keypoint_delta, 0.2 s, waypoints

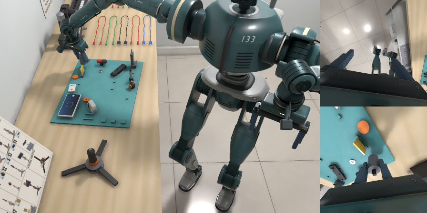R -408 947 1287, 11 98 18, -89 2 46, 32. L 312 653 532, 0 100 0, -85 0 53, 110. Base. Camera 1025, 0 71 70, 100 0 0

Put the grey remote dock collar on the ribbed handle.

R470449435469501441531505416 L500500500 B499500500
